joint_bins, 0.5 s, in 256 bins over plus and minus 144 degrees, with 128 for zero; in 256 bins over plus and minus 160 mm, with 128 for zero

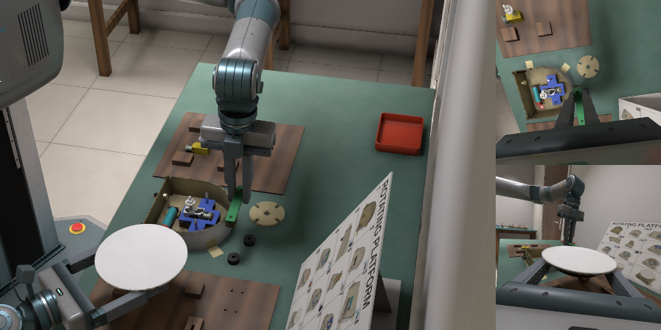R joints 56 59 -74 90 -2 43 -111, 658 -204 97, 31 95 0, 95 -31 0, 114. L joints 95 16 -93 78 -85 89 -4, 679 41 95, -1 -1 -100, 91 41 -1, 18. Torso joints 615. Base. Camera 1410 -852 1093, -48 61 -63, 79 61 -2

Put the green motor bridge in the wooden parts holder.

128 128 128 128 128 128 128 222 124 124 127 115 126 125 119 33 128 128 128 128
